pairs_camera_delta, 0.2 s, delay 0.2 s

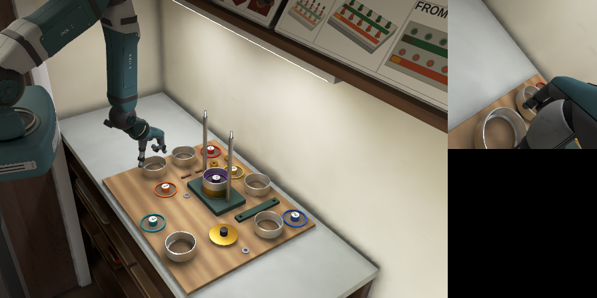R -229 23 1444, -3 82 57, 64 -43 64, 62, tips 15 -7 125, 15 97 126, 6 44 74. Base. Camera 928, 3 -82 -57

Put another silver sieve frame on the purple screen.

position x=+0 y=+7 z=+6 rotation rx=+0.0 ry=+0.1 rz=+0.1 grip=+1 thumb thumb_x=+0 thumb_y=+0 thumb_z=+0 index index_x=+0 index_y=+4 index_z=-1 middle middle_x=+0 middle_y=+0 middle_z=+0 | base forward=+0 left=+0 turn_left=+0.0
